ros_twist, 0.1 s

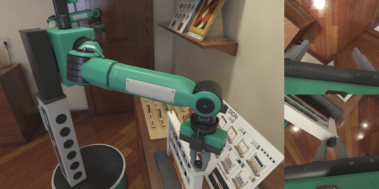R 1 -931 284, 0 0 -100, 17 -98 0, 23. L 477 375 434, 0 0 -100, 0 100 0, 110. Base. Camera -369 -1130 705, 58 68 -44, 74 -67 -5

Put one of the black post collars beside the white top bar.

right_twist: {linear: {x: 0.000, y: 0.000, z: -0.032}, angular: {x: 0.00, y: 0.00, z: 0.00}}
right_gripper: {position: 0.000}
left_twist: {linear: {x: 0.000, y: 0.000, z: 0.000}, angular: {x: 0.00, y: 0.00, z: 0.00}}
left_gripper: {position: 0.110}
cmd_vel: {linear: {x: 0.000, y: 0.000}, angular: {z: 0.00}}
